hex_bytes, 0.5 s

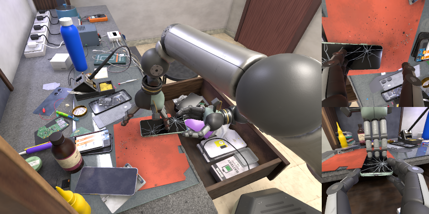R 94 509 429, -98 9 -18, -18 0 98, 72, tips 0 -43 145, 23 35 147, 0 46 147, -23 35 146. L -43 476 412, -14 99 -2, -98 -14 -17, 126, tips 0 75 145, 23 -74 147, 0 -74 147, -23 -74 147. Camera 514, 2 70 72, 100 -2 0

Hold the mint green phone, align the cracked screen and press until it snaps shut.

8008017FF7FF8008008A58007A380C80082E7FD80082380080082B8007FA84980F803802810000800800800800800800800800800800800800
